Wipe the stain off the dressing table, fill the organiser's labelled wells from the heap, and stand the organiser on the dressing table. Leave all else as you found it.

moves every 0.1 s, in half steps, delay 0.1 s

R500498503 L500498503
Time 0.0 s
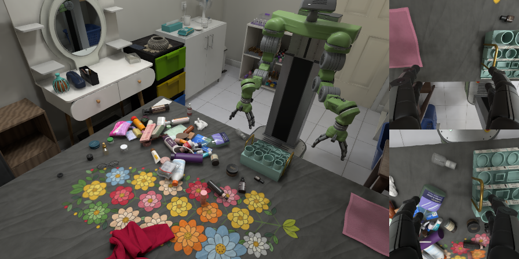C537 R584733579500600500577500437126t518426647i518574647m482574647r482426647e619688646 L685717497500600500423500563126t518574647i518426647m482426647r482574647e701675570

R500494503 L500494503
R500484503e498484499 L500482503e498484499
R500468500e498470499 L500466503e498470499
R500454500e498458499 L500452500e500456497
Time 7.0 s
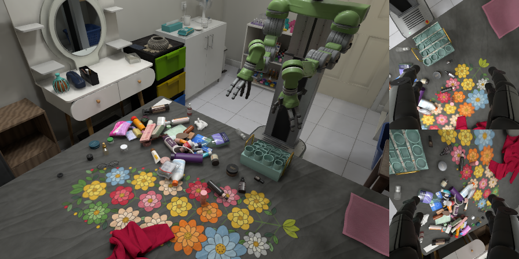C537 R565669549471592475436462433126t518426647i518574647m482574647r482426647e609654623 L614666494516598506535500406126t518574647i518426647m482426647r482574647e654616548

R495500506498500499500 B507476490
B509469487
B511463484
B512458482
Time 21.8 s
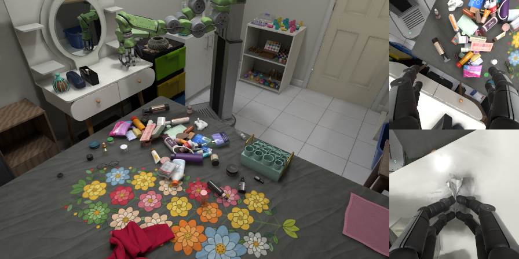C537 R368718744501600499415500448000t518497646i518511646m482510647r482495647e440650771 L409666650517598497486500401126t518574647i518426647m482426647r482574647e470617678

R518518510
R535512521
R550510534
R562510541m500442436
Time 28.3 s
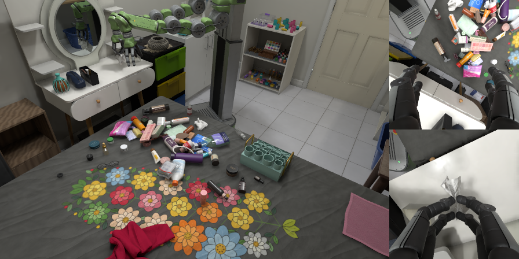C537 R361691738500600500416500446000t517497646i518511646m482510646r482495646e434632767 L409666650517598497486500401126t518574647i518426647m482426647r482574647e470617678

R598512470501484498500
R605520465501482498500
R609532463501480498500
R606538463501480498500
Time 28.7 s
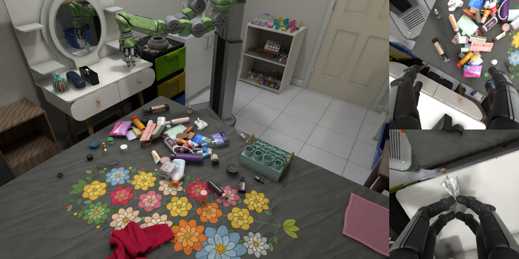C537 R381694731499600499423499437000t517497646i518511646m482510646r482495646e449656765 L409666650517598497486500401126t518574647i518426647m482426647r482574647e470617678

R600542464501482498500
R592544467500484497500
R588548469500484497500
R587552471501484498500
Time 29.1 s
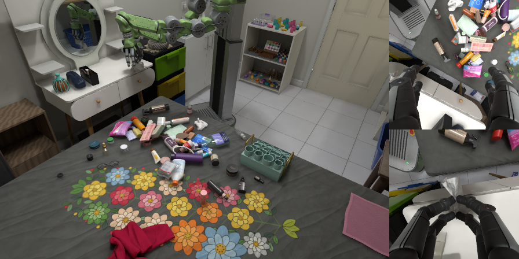C537 R398701724499600500430499428000t517497646i518511646m482510646r482495646e460665764 L409666650517598497486500401126t518574647i518426647m482426647r482574647e470617678

R587558471501484498500
R587564471501484498500
R583570473501484498500
R579576474498486499500
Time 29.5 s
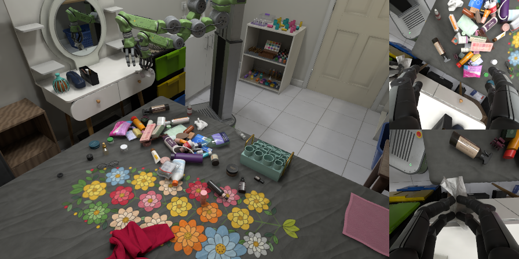C537 R416714718500600500439500421000t517497646i518511646m482510646r482495646e472676765 L409666650517598497486500401126t518574647i518426647m482426647r482574647e470617678

R573582475498486499500
R566586477500488500500
R559590479500490500500
R552596484498490499500
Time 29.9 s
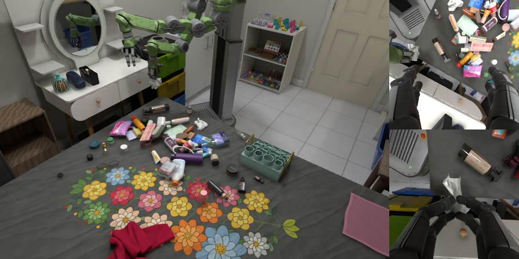C537 R431731712500600501447501415000t517497646i518511646m482510646r482495646e482684767 L409666650517598497486500401126t518574647i518426647m482426647r482574647e470617678

R544602487498492499500
R535604490499494502500
R526600493499496502500
R513590497
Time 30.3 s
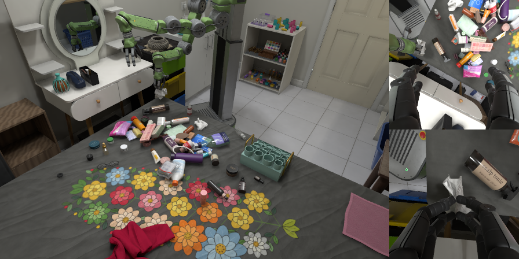C537 R440752709500600501452501412000t517497646i518511646m482510646r482495646e488688769 L409666650517598497486500401126t518574647i518426647m482426647r482574647e470617678

R504580501497498500500
R500576503
R500570503
R499556502
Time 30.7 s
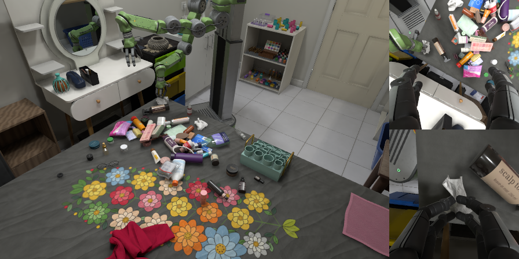C537 R442770708500600501453501412000t517497646i518511646m482510646r482495646e487687767 L409666650517598497486500401126t518574647i518426647m482426647r482574647e470617678

R499542502
R499534502
R500524503
R502512504
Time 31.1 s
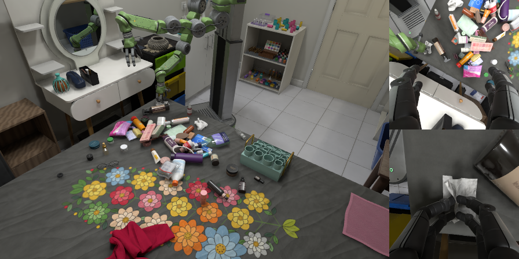C537 R442781708500600501453501412000t517497646i518511646m482510646r482495646e484685763 L409666650517598497486500401126t518574647i518426647m482426647r482574647e470617678

hold
R500502503
hold
hold
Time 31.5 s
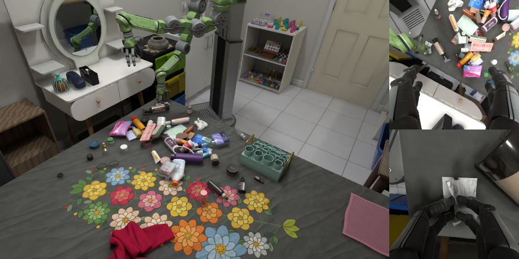C537 R442782708500600500453500412000t517497646i518511646m482510646r482495646e484685763 L409666650517598497486500401126t518574647i518426647m482426647r482574647e470617678

Rt501541464i500446447m500445446r500554442
Rt501518487i500467478m500467478r500533475
Rt501484500i500508499m500506499r500495497
Rt501468501i500525501m500525501r500470501
Rt501465501i500531501m500530501r500465500
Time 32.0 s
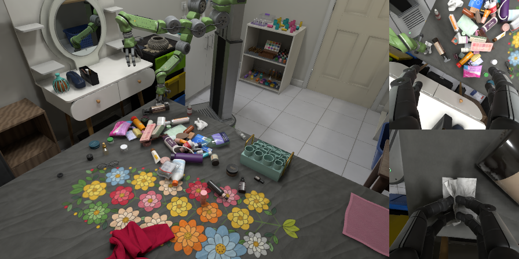C537 R442782708500600500453500412004t518491645i518510644m482511644r482494644e484685763 L409666650517598497486500401126t518574647i518426647m482426647r482574647e470617678

Rt500478501i500523502m500531501
Rt500494500m500522499r500489500
Rt500502500i500504500m500510499r500499500
R500492500m500497500
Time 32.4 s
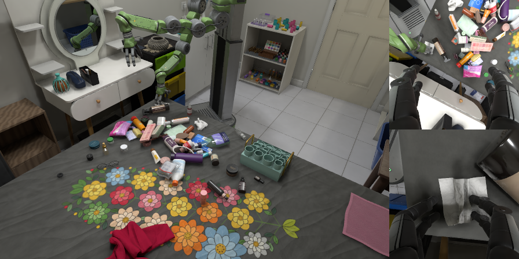C537 R442782708500600500453500412058t518462647i518537646m482544646r482462646e484685763 L409666650517598497486500401126t518574647i518426647m482426647r482574647e470617678

R500482500m500491501
R502462501i500499500
R503442503i500498500
R502428501i500497500
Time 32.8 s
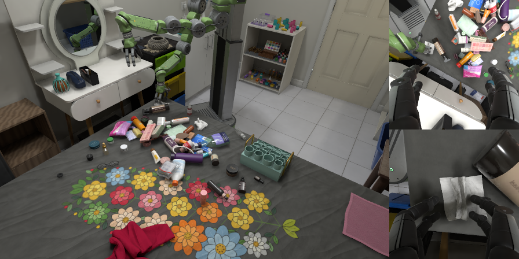C537 R442777708500600500453500412058t518464647i518538646m482537646r482464646e485686765 L409666650517598498486500401126t518574647i518426647m482426647r482574647e470617678

R502422501m500499500
R502430501
R502448501
R500468500
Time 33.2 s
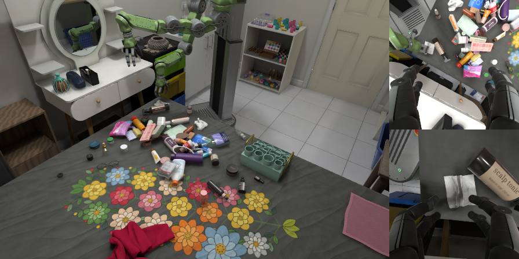C537 R442762708500600500453500412056t518464647i518536646m482536646r482464646e488688769 L409666650517598497486500401126t518574647i518426647m482426647r482574647e470617678

hold
R502494501
hold
hold
hold
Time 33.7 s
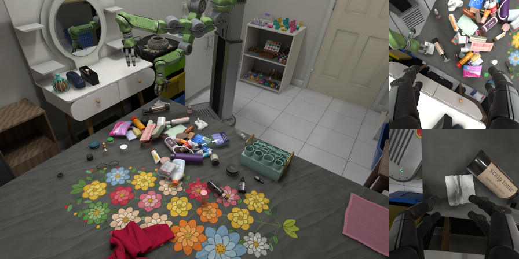C537 R442760708500600500453500412055t518464647i518536646m482536646r482464646e489688769 L409666650517598497486500401126t518574647i518426647m482426647r482574647e470617678

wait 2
R490492515t500505500i500495500m500495500r500505500 L504498493498492506500
R478482529e496502505 L503498481496482515500e516520493
R464464543500502500500t500501500i500499500m500499500r500501500e495502506 L504498467492470525500e530538489
R452450551t500512497i500483496m500483496r500517496e491500508 L506496458489460532500e543548489
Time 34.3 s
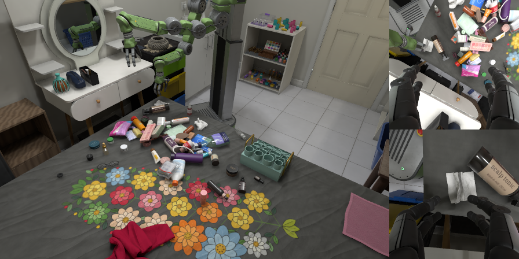C537 R439757712500600500453500412048t518468647i518532646m482532647r482467646e488689772 L409666647511599497495497400126t518574647i518426647m482426647r482574647e474621676

R442434545500504500500t500501500i500499500m500499500r500502500e488496508 L516490453489454538500e552558491
R436422533t500509499i500488498m500488498r500512498e464484493 L526480454489452541500
R435416516503504500500t500495502i500507502m500507502r500493502e453472479 L539472457491454542500
R435412503503504500500t500496501 L549464463491454542500
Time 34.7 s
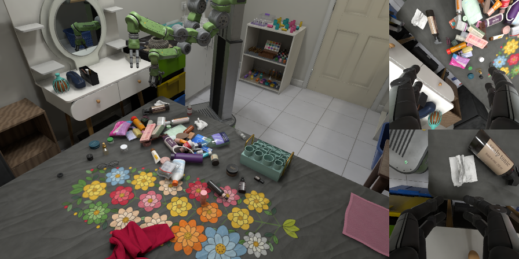C537 R427743720500600500451500413033t518475646i518524645m482524645r482476645e482686772 L412663637486598489529493405126t518574647i518426647m482426647r482574647e486634675

R435410493502506501500 L557458472494456542500
R438410487502506501500 L559452479496460539500
R438410484502506501500t500499500m500501500r500499500 L553458487497468531500
R438412484500506500500 L539470494498478522500
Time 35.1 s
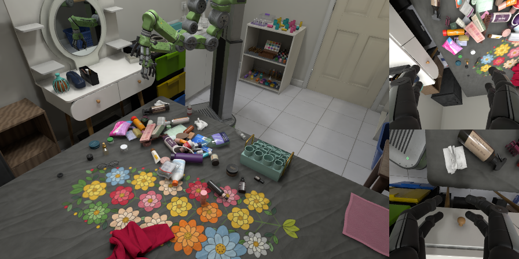C537 R415727719500600501448501414045t518470647i518530647m482531647r482469647e473680767 L421655630464591478555502416126t518574647i518426647m482426647r482574647e498643677

R434414489500506500500 L520484498499488510500
R431416495500508500500
R430428506500508500500
R429440519500508500500 L502500504
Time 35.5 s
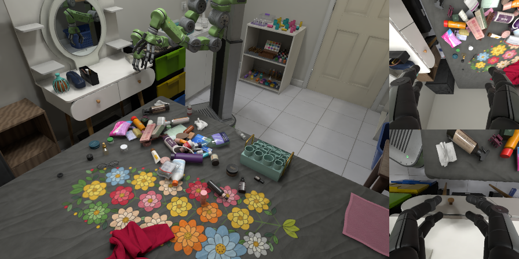C537 R401710716500600501444501417046t518469647i518531647m482531647r482469647e461667760 L426651629457586473563507423126t518574647i518426647m482426647r482574647e503646678

R443462525499506502500
R461482525499504502500
R482494519
hold
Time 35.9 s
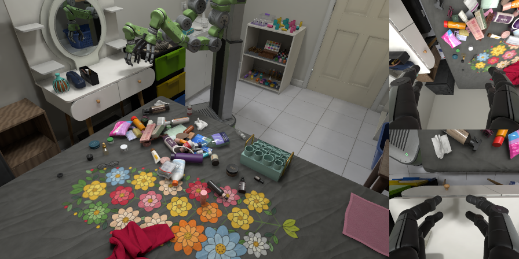C537 R389701720500600501441501420046t518469647i518531647m482531647r482469647e452658760 L426651629458587473563507423126t518574647i518426647m482426647r482574647e503646678

hold
hold
hold
hold
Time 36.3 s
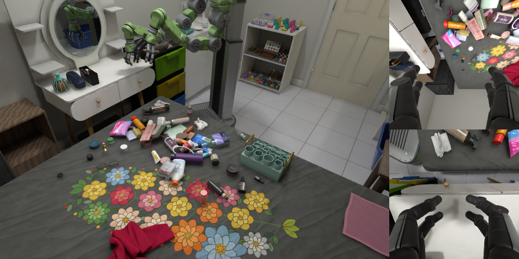C537 R388701721500600501440501420046t518469647i518531647m482531647r482469647e451658760 L426651629458587473563507423126t518574647i518426647m482426647r482574647e503646678

hold
L502496504
hold
L503498503
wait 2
B505502507
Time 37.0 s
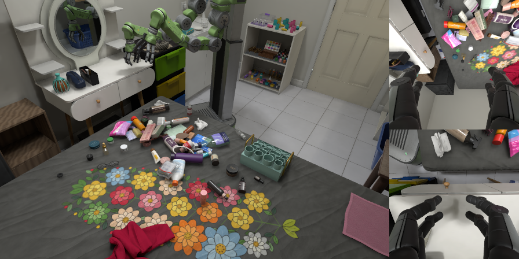C537 R388701721500600501440501420046t518469647i518531647m482531647r482469647e451658760 L426651629458587473563507423126t518574647i518426647m482426647r482574647e503646678

B513505519
B523510534
B532514547
B539517558
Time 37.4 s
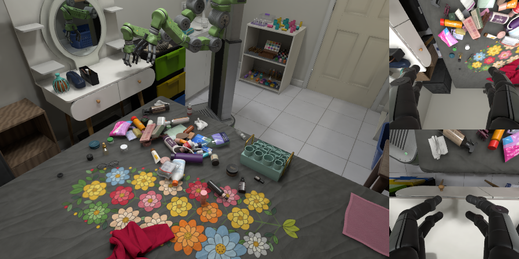C537 R387701710500600500445500417046t518469647i518531647m482531647r482469647e448658752 L429650621459587471567506426126t518574647i518426647m482426647r482574647e503646672

B545520567
R504498498500500500500 B548522571
B549523574
B548523574
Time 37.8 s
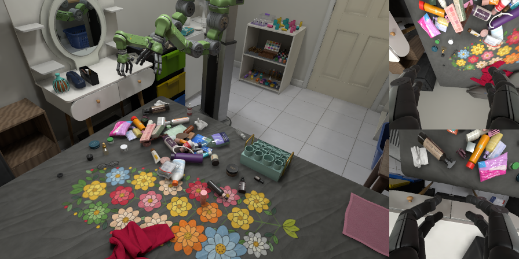C537 R385702666500600500461501408046t518469647i518531647m482531647r482469647e438658719 L443651586466587464579507439126t518574647i518426647m482426647r482574647e507646651

B546521570
B542519564
B536516554
B529513543
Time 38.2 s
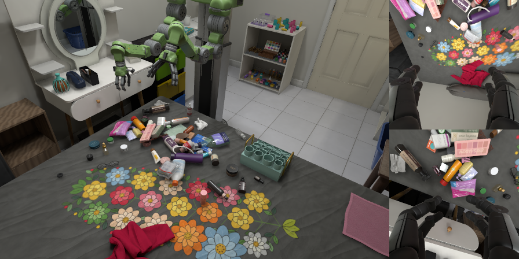C537 R395702614500600501482501402046t518469647i518531647m482531647r482469647e435658675 L470651549474587458591507459126t518574647i518426647m482426647r482574647e518646625

B520508530
B511504516
B507501505
B512501499
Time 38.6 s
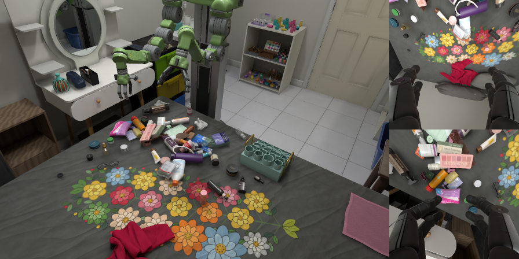C537 R401702597500600501490501401046t518469647i518531647m482531647r482469647e435658664 L480651538477587456594507466126t518574647i518426647m482426647r482574647e522646619

B523502499
B534502499
B542503500
B545503500
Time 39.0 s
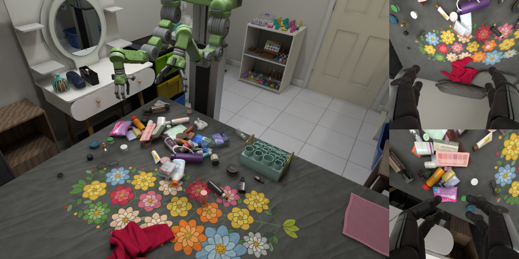C537 R397700592500600500489500401046t518469647i518531647m482531647r482469647e430657657 L476650533477586455594507465126t518574647i518426647m482426647r482574647e517646612

B544503499
B538503499
B530502499
B518501500
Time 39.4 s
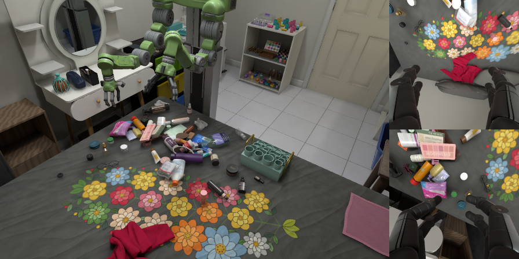C537 R385702575500600501489501401046t518469647i518531647m482531647r482469647e421658642 L464651516477587456594507465126t518574647i518426647m482426647r482574647e507646597

hold
hold
R502494507
hold
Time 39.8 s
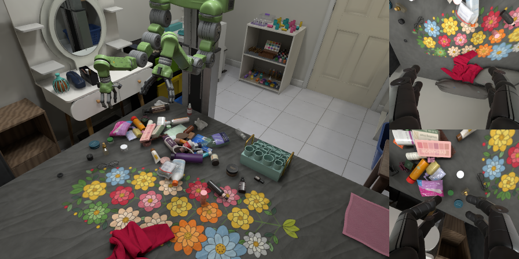C537 R383701572500600501489501401046t518469647i518531647m482531647r482469647e418658639 L462651512477587456594507465126t518574647i518426647m482426647r482574647e504646593

hold
hold
hold
hold
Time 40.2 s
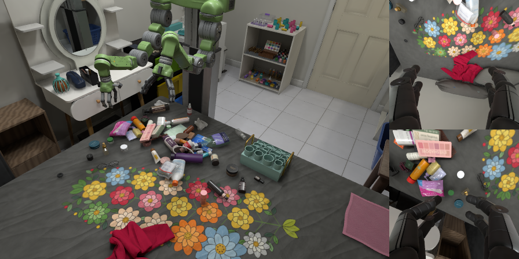C537 R383701572500600501489501401046t518469647i518531647m482531647r482469647e418658638 L462651513477587456594507465126t518574647i518426647m482426647r482574647e504646593

hold
hold
hold
R500502503 L499502502
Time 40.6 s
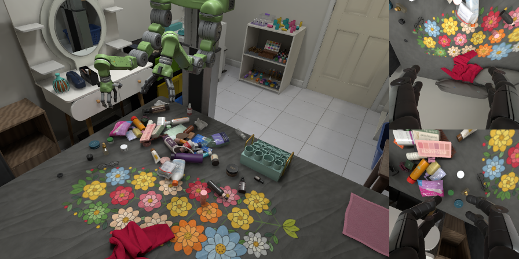C537 R383701572500600500489500401046t518469647i518531647m482531647r482469647e418658638 L463651513477587456594507465126t518574647i518426647m482426647r482574647e504646593

R500512503e498510499 L499512502e497512497
R500524503e498524499 L500524503e498526499
R500534503e497536497 L502534504e500538497
R500542503e498542499 L500542503e498544499
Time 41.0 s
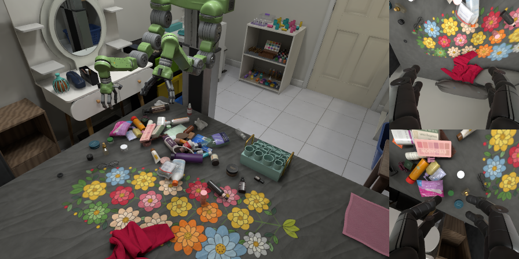C537 R383705572500600500489500401046t518469647i518531647m482531647r482469647e418662638 L462655513477587456594507465126t518574647i518426647m482426647r482574647e504651593

R500552503e500546500 L500552503e500550500
R500552503e500544500 L500552503e500550500
R500546503e498542499 L500544503e498546499
R500540503e498542499 L500540503e498542496
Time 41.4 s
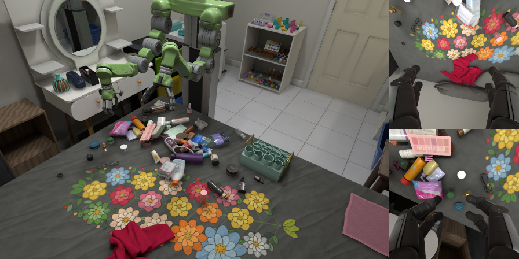C537 R383715572500600501489501401046t518469647i518531647m482531647r482469647e418670639 L462664513477587456594507465126t518574647i518426647m482426647r482574647e504659594

R500542503e498544499 L500544503e500546497
R502544501e498544499 L502546501e500546497
R502544501e498544499 L502544501e498546496
R500542503e498544499 L500540503e498544496
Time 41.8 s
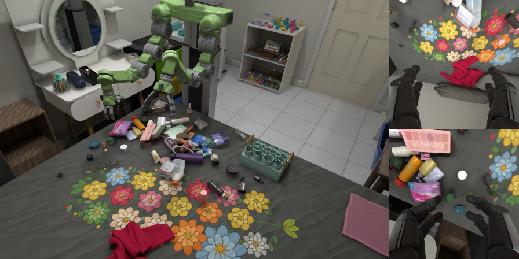C537 R383724572500600500489500401046t518469647i518531647m482531647r482469647e418679639 L463674513477587456594507465126t518574647i518426647m482426647r482574647e504668594

R502544504e498544499 L500544503e498546499
R502544504e498542499 L500544503e498544499
R500540503e498540499 L500540503e498542499
R500540503e498540499 L500540503e497542497
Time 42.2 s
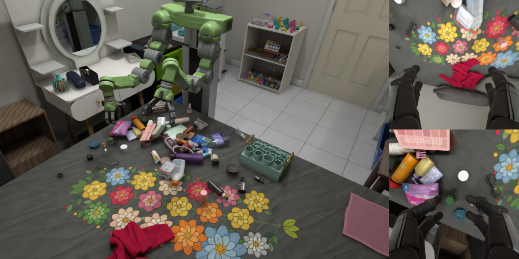C537 R383734572500600500489500401046t518469647i518531647m482531647r482469647e418689639 L463683513477587456594507465126t518574647i518426647m482426647r482574647e504678594

R500540503e498540499 L500540503e497542497
R500540503e498540499 L500540503e498542499
R500540503e498540499 L500540503e498542499
R500534503e498538496 L500536503e498538496
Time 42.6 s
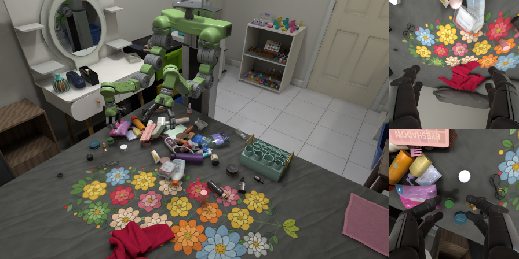C537 R383744572500600500489500401046t518469647i518531647m482531647r482469647e418700639 L463693513477587456594507465126t518574647i518426647m482426647r482574647e504689594

R502526501e498534496 L502524501e497532495
R502514501e498522496 L502514501
hold
hold
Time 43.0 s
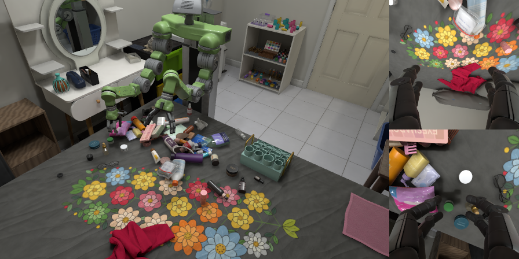C537 R383749572500600500489500401046t518469647i518531647m482531647r482469647e418705638 L463698513477587456594507465126t518574647i518426647m482426647r482574647e504693593

hold
L500500503
hold
R496504505
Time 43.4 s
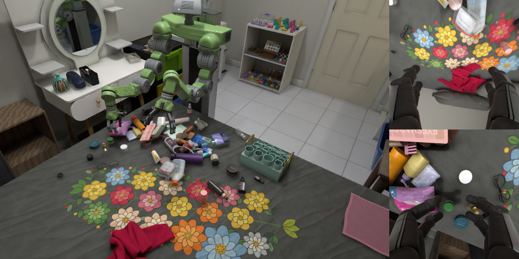C537 R383748572500600500489500401046t518469647i518531647m482531647r482469647e418705638 L463698513477587456594507465126t518574647i518426647m482426647r482574647e504693593

R487510510
R472518515
R458528522
R449538527
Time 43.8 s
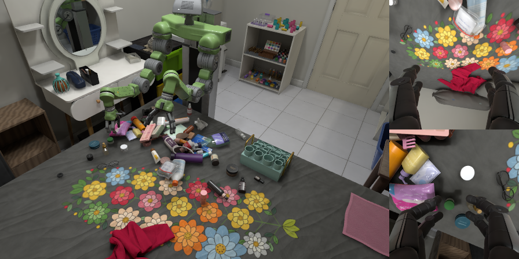C537 R379751574500600501489500401046t518469647i518531647m482531647r482469647e417705639 L463698513477587456594507465126t518574647i518426647m482426647r482574647e504693593

R444540529500502500500
R450534526
R462526520
R477516515
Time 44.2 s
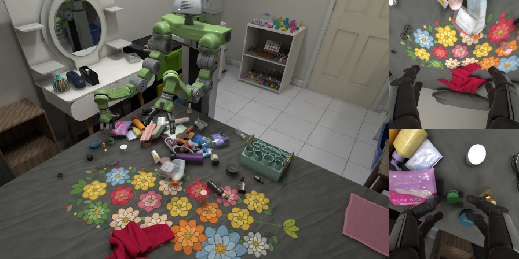C537 R369759579500600501488501401046t518469647i518531647m482531647r482469647e412706642 L462698513477587456594507465126t518574647i518426647m482426647r482574647e504693593

R491506508
hold
hold
hold
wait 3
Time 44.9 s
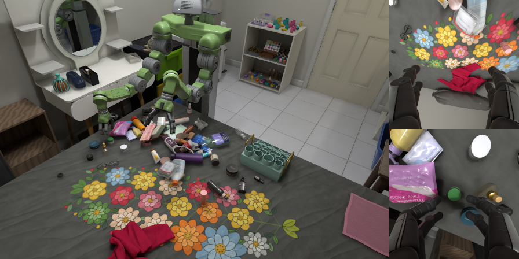C537 R367761580500600501488501401046t518469647i518531647m482531647r482469647e410707643 L463698513477587456594507465126t518574647i518426647m482426647r482574647e504693593

R502512501497500500500
R503526500
R504544501
R503550500
R504554501
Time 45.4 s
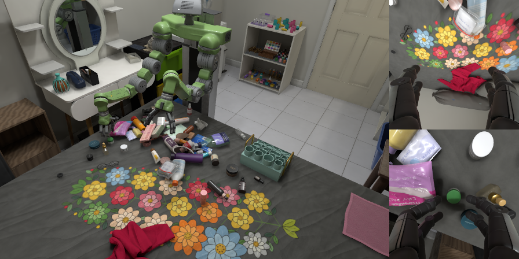C537 R367766580500600500488500401046t518469647i518531647m482531647r482469647e411708644 L463698513477587456594507465126t518574647i518426647m482426647r482574647e504693593

R503546500
R502536501
R500526503
R500514503
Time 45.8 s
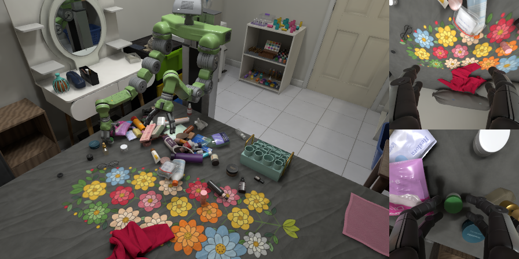C537 R367776580500600500488500401046t518469647i518531647m482531647r482469647e411708643 L463698513477587456594507465126t518574647i518426647m482426647r482574647e504693593

hold
hold
hold
Rt500503500i500497500m500497500r500503500
Rt500505500i500495500m500495500r500505500
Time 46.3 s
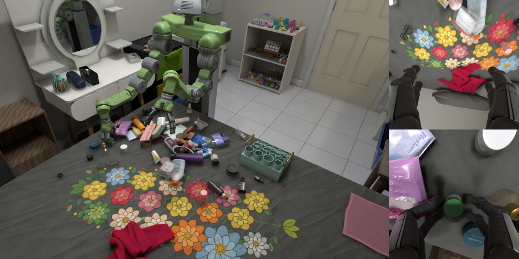C537 R367778580500600500488500401045t518470647i518530647m482531647r482469647e411708644 L463698513477587456594507465126t518574647i518426647m482426647r482574647e504693593

Rt500505500i500495500m500495500
Rt500505500i500495500m500495500r500505500
Rt500505500i500495500m500495500r500505500
Rt500505500i500495500m500495500r500505500
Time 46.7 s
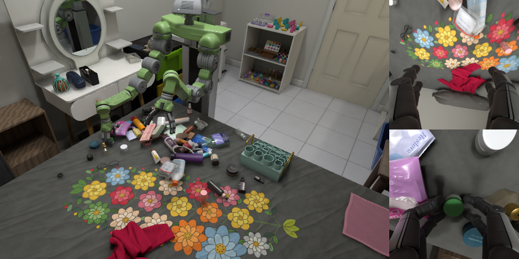C537 R367778580500600500488500401034t518476647i518525647m482525647r482474647e411708644 L463698513477587456594507465126t518574647i518426647m482426647r482574647e504693593

Rt500505500i500495500m500495500r500505500
Rt500505500i500495500m500495500r500505500
Rt500505500i500495500m500495500r500505500
Rt500501500i500499500m500495500r500505500
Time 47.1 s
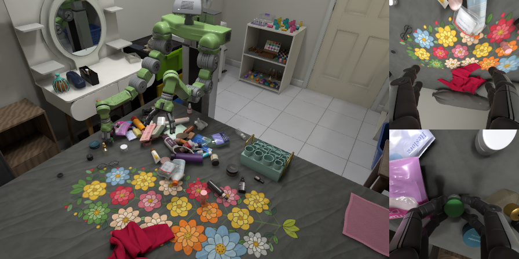C537 R367778580500600500488500401023t518481647i518520647m482520647r482480647e411708644 L463698513477587456594507465126t518574647i518426647m482426647r482574647e504693593

Rt500503499i500496499m500496499r500503499
Rt500507497i500491496m500491496r500508497
Rt500509497i500488496m500489496r500510496
Rm500490496
